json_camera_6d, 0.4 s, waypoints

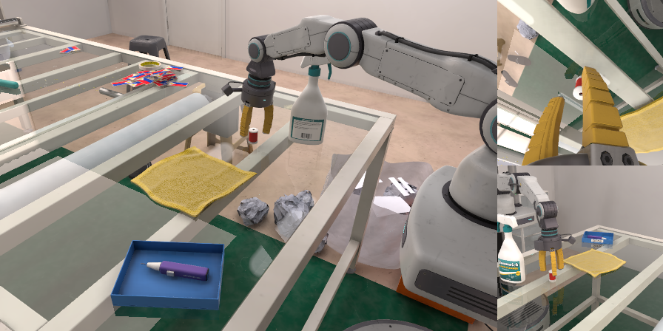R 11 -106 1119, -11 79 61, 38 60 -70, 58. Camera 1338, 3 -84 -54
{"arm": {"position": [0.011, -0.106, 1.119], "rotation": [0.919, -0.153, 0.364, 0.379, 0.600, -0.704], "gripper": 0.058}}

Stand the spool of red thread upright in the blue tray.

{"arm": {"position": [0.011, -0.103, 1.122], "rotation": [0.917, -0.154, 0.368, 0.383, 0.600, -0.703], "gripper": 0.052}}
